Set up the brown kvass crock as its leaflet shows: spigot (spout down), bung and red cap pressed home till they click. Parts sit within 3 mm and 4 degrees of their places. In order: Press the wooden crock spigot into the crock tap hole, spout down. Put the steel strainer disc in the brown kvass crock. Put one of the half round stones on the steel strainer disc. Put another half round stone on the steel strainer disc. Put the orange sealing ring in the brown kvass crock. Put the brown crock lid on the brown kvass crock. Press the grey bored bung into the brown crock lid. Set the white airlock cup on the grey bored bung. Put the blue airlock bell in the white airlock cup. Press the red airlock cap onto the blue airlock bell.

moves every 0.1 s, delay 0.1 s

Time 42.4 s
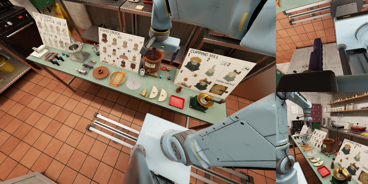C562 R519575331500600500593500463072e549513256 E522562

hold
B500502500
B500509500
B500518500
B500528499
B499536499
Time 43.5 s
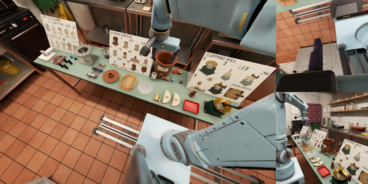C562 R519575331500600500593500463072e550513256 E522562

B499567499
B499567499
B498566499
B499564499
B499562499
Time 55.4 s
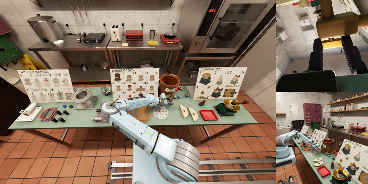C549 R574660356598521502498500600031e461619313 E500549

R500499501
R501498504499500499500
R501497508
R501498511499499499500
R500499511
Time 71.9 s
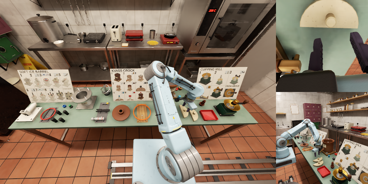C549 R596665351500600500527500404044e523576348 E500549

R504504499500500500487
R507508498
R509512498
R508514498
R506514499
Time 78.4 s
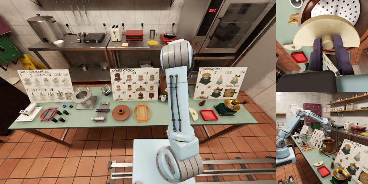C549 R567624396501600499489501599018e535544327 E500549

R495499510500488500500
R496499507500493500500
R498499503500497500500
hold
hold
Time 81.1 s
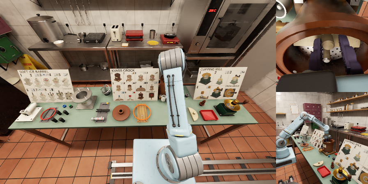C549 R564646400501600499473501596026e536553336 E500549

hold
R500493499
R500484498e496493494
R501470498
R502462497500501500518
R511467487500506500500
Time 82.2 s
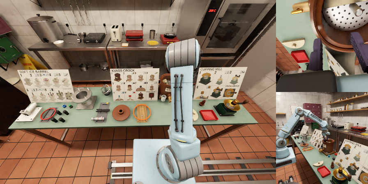C549 R581632378501600500503500600044e539539322 E500549

R533512460500518500500e512492491
R533516460500518500500e513495495
R531522462500517500500e514500500
R530525463500517500500e517503504
R528528466500517500500e519506508
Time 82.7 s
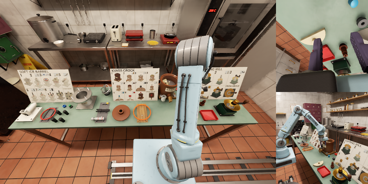C549 R598642357500600500536500593044e547538320 E500549

R528531466500518500500e522509511
R528532467500517500500e525512511
R527532467500517500500e528513511
R526530468500516500500e530513510
R524527471500515500500e530513508
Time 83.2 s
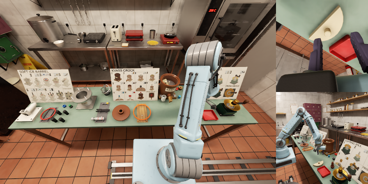C549 R613659339500600500563500577044e561544326 E500549

R517520479500511500500e523510505
R511513486500507500500e515507503
R505506493
hold
hold
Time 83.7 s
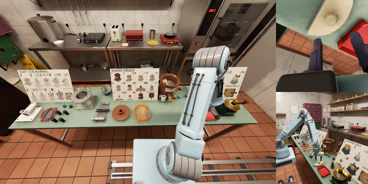C549 R617664334500600500570500571044e569547327 E500549

hold
hold
R499504504500500500487
R498509507
R497513509
R497515509
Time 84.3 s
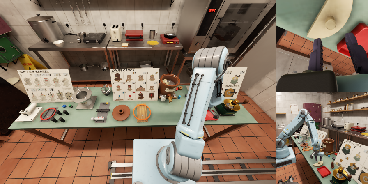C549 R616667336500600500570501571031e569550330 E500549

R499514507
R500514503
R501512501
R501510500
R500506500
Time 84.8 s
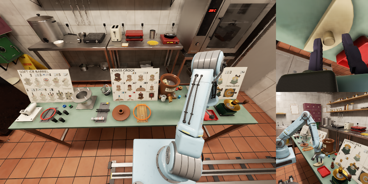C549 R616675338500600500570501571031e573554333 E500549

hold
hold
R500500500501500500469
hold
hold
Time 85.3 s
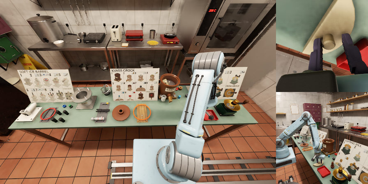C549 R616675338500600500570500571021e573554332 E500549

hold
hold
hold
hold
R500500500
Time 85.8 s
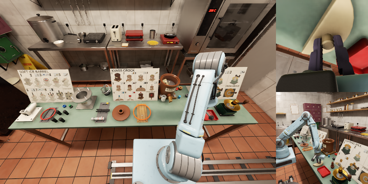C549 R616675338500600500570500571018e574554332 E500549

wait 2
R500492500
R500483501
R498471503e478486494
R494462507e470481491
R485459516
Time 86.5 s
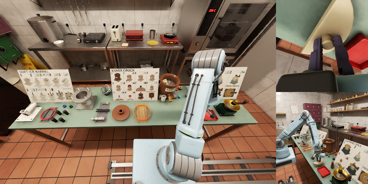C549 R615666339500600501570500571018e565548329 E500549

R479459524
R477460528
R476459528
R476460527e469489489
R476461528
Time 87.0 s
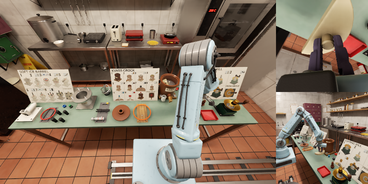C549 R603642354500600501570500571018e547539323 E500549

R476463532
R476466535
R475474541
R476483544e486512513
R477491547e488519520
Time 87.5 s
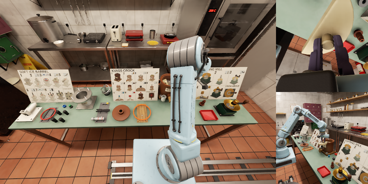C549 R591626372500600501570500571018e537540323 E500549

R478495549e492521522
R480497547e495522522
R482498543e497521521
R486499532
R491499521
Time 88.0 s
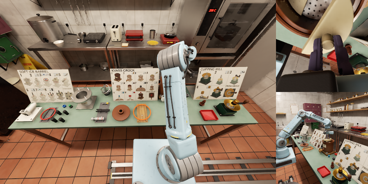C549 R580624397500600500570500572018e534551333 E500549

R496499510
hold
hold
hold
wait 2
R501499500
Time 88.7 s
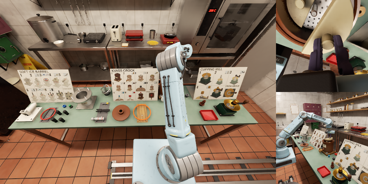C549 R578624401500600501570500571018e534552335 E500549

hold
hold
hold
R500507500
R500514500501500500500
R500515500
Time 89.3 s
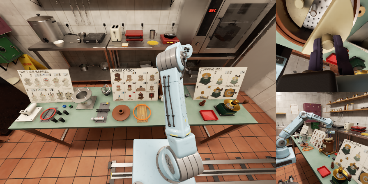C549 R578627401500600501570500571018e534553335 E500549

R500512499
R500512500
R500513500
R500519500e497509506
R499524500e496512508
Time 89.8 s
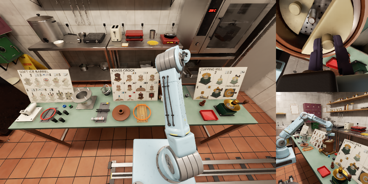C549 R578634401500600502570499571018e533556338 E500549

R499524500
R500520500
R501514500
R500510500
hold
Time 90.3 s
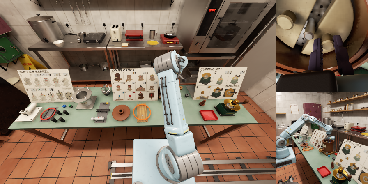C549 R578645401500600501570499571018e533560341 E500549

R500501500
hold
hold
R500502500500500500510
R500502500500500500508
hold
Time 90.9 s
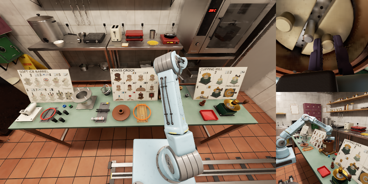C549 R578646401500600501570499571025e533560341 E500549

R500500500
hold
hold
R499493499
R498483499
R499470499
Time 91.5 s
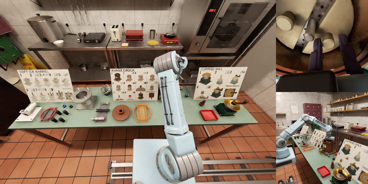C549 R578643400500600501570499571026e533559340 E500549

R498462498500501500507e497484488
R487467490500504500500
R472480482500506500500
R463494476499508500500
R458503473499510500500e466487476
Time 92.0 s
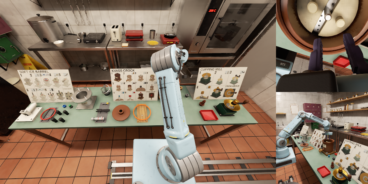C549 R565630392500600501577499564033e525549329 E500549

R455508472499510500500e464491476
R455508471499510500500e466491475
R456508471499510501500e468492474
R456509471499510501500e468494473
R457512472499510500500
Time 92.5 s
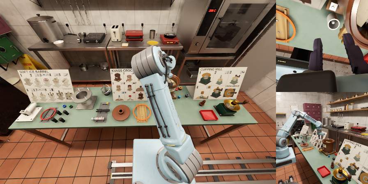C549 R543634378499600501587500549033e506544315 E500549

R457515473499511500500
R457518473499511500500
R458522473499510500500e467508478
R460525475500510500500e467512481
R461528475500510500500e469514482
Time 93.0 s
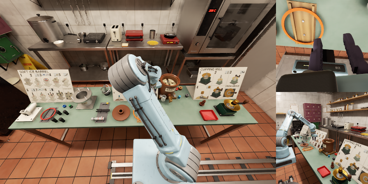C549 R518646362500600501596500529033e489547303 E500549

R462528475500510500500e470516482
R461528475499510500500e470518481
R460528475499510500500e470519479
R462528475500510500500e471520478
R465526477500510500500e473520478
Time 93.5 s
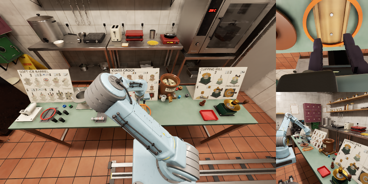C549 R499660350500600500599500512033e473557292 E500549

R467524479500509501500e476520479
R475518484500506501500
R484511489500504500500
R493505495
hold
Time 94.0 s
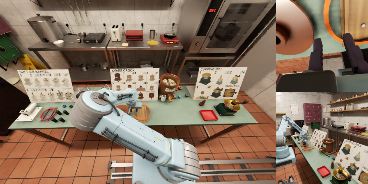C549 R488668342500600501600500501033e464564284 E500549

hold
hold
R501505503500500500487
R503511507
R504517509
R504518508
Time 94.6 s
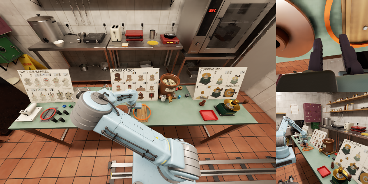C549 R489673345500600500600500501020e464567288 E500549

R503516505
R502512502
R501507500
hold
hold
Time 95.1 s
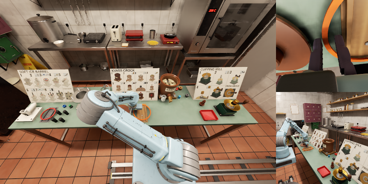C549 R490678346500600500600500501020e463571292 E500549

R500500500500500500480
R500500500
hold
hold
hold
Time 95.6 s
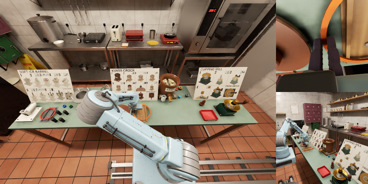C549 R490678346500600500600500501008e463571292 E500549

hold
hold
hold
R500493500
R500484500e503490493
